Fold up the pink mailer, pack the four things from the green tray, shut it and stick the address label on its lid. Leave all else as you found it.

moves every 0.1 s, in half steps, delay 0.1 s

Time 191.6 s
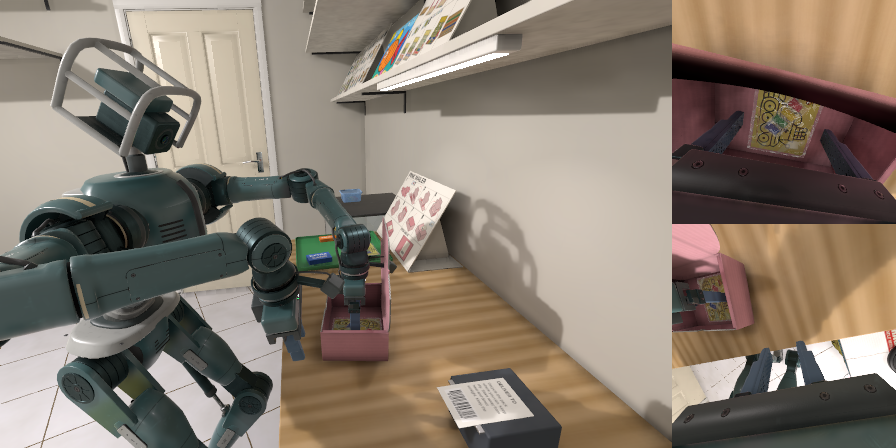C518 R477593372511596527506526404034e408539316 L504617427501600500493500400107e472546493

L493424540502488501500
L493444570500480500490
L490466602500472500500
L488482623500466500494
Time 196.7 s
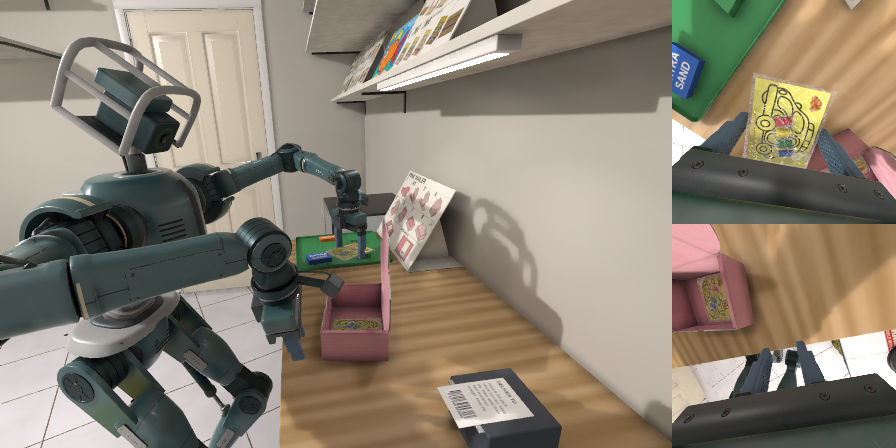C518 R477593372511596527506526404034e408538316 L503598485500600501555501417095e456532545

L489498370497558500500e547494410
L497502366500554500500e544496396
L505506365500548500500e540506385
L510510366498544499500e531514384
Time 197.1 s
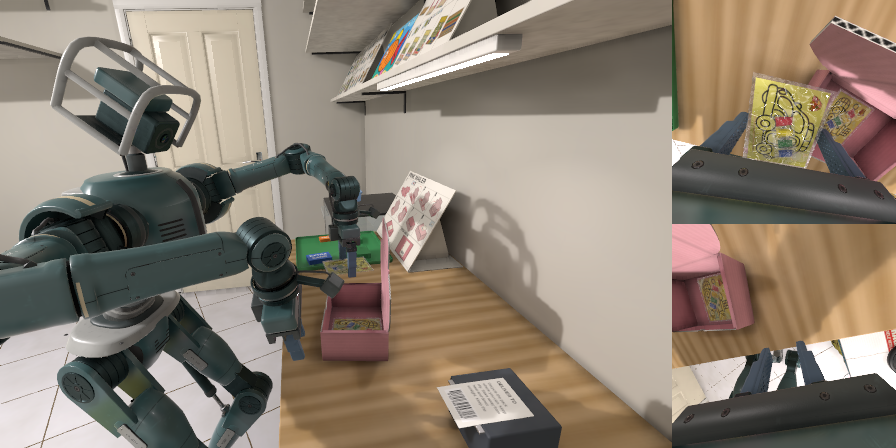C518 R477593372511596527506526404034e408538316 L501598457500600501515501401095e466531526

L514516381498532499500e520518393
L516520395498522499500
L515520422498510499500
L512516450
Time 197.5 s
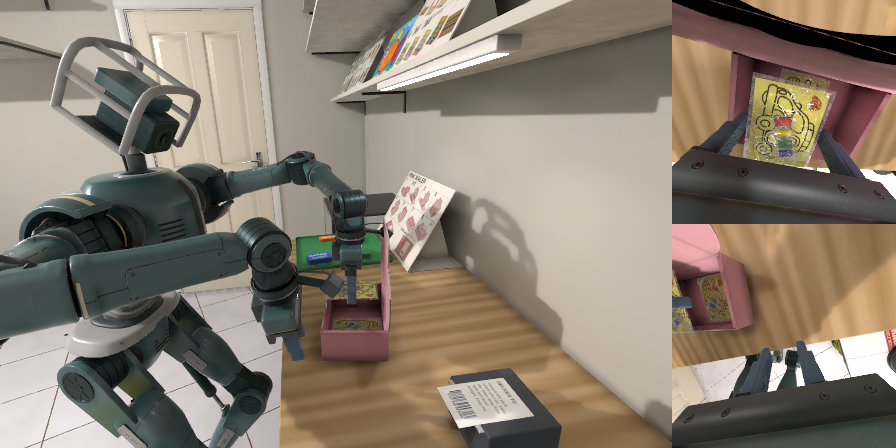C518 R477593371511596527506526404034e408538316 L503602431499600501493501400095e471535501

L509510477
hold
hold
hold
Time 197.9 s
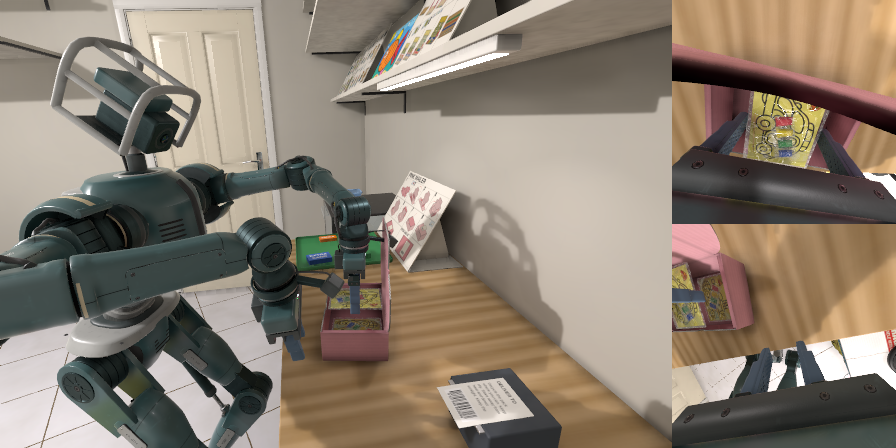C518 R477593372511596527506526404034e408538316 L504604427500600500493500400095e471538493

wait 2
L502510501
L503524500
L503544500
L503560500
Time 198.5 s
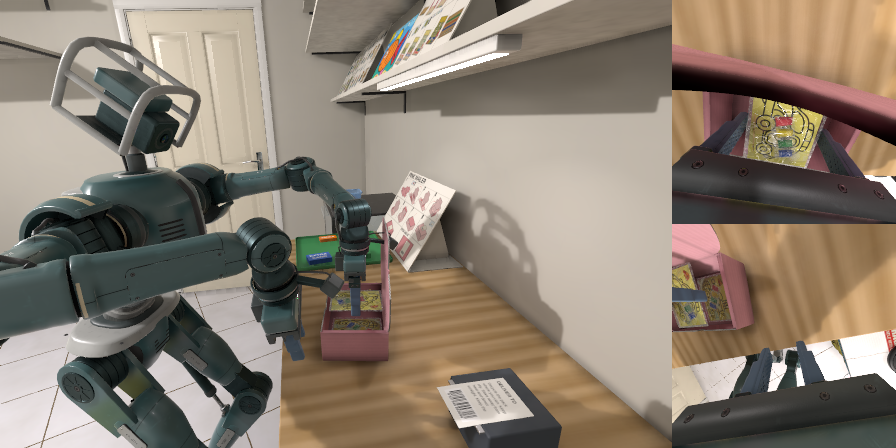C518 R477593372511596527506526404034e408538316 L505606427500600500493500400095e471539493

L500564500
L500558500
L500542500
L500526500500502500514
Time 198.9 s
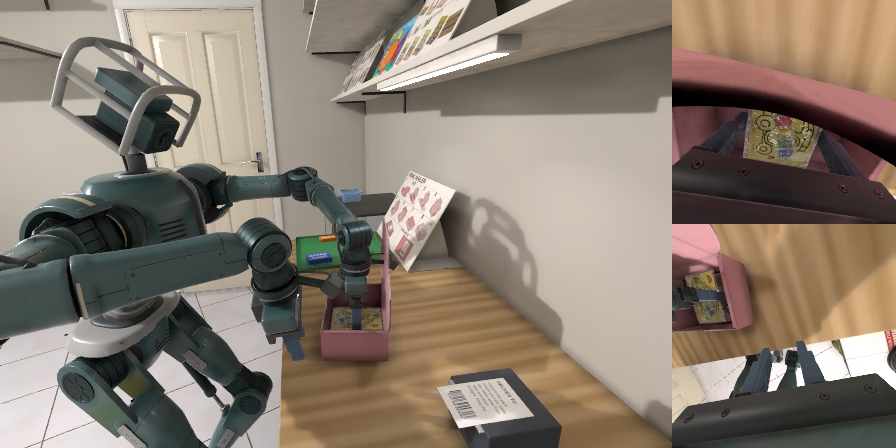C518 R477593372511596527506526404034e408538316 L505619427500600500493500400095e472546492

L500510500500502500512
hold
hold
hold
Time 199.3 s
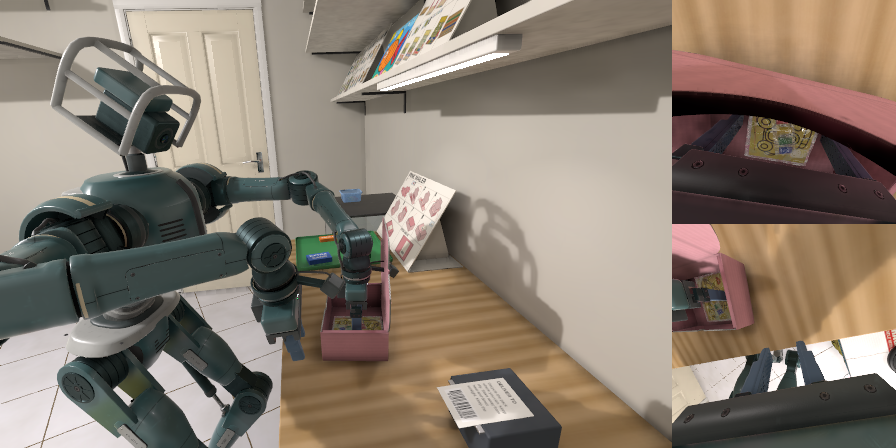C518 R477593372511596527506526404034e408538316 L505622427500600500493500400107e472548492

hold
L498474499
L497446500
L497420508
L496412519500498500493
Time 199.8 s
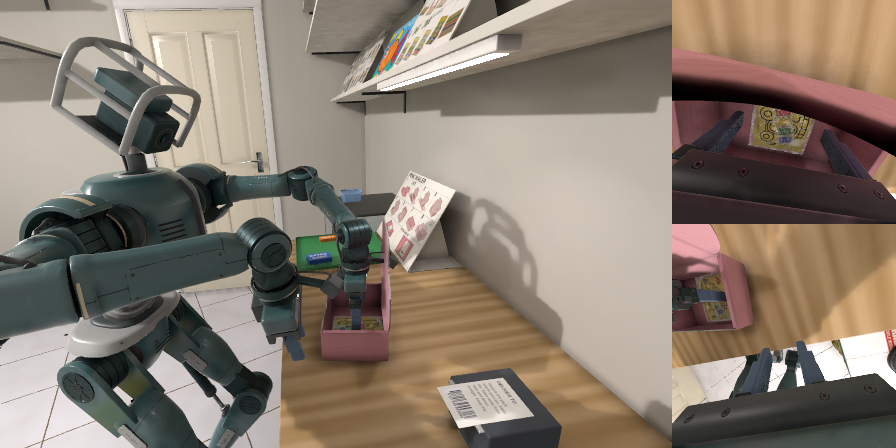C518 R477593371511596527506526404034e408538316 L505615427500600500493500400107e472545492

L493424547500496500500e496448549
L490450577500496500484
L489472609500494500500
L488486628502494501493
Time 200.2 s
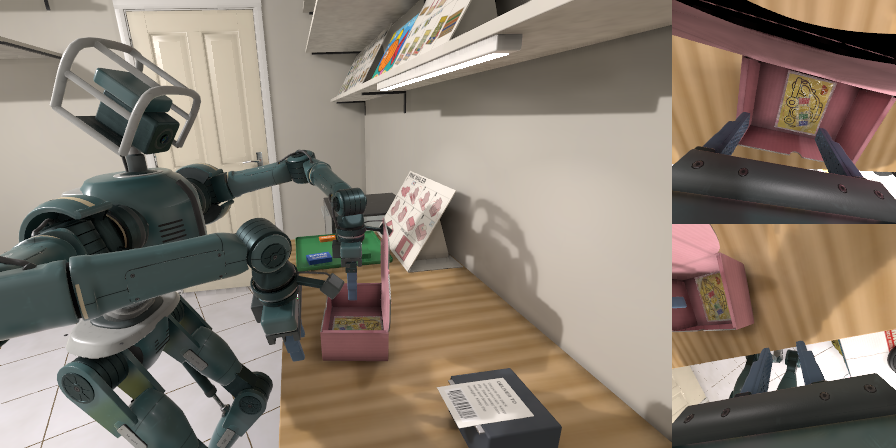C518 R477593371511596527506526404034e408539316 L503600440501600500495500400091e471535504

L483494634500492503500
L479498633499490502497e457494622
L472502636500490500500e447494615
L465504631502488501500
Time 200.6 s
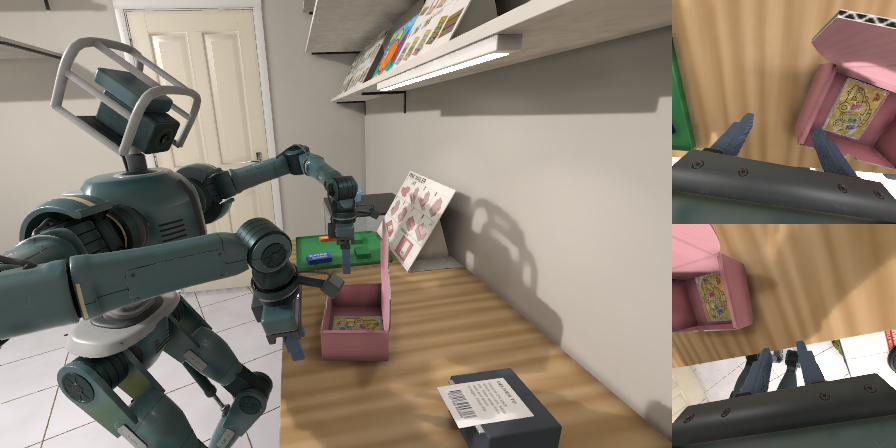C518 R477593372511596527506526404034e408538316 L499599469501600499502499400082e464533531

L459508629502486501500
L455510628502486501500
L451510630502486501500
L450510625502486501500
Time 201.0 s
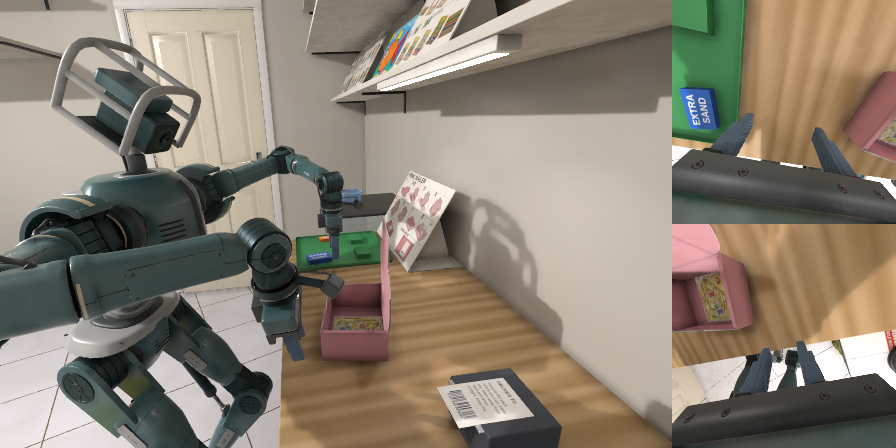C518 R477593372511596527506526404034e408538316 L490600497501600500512500401082e448535555

L449512626502484501500
L450512625502484501500
L458510604502488501500
L469508576502492501500
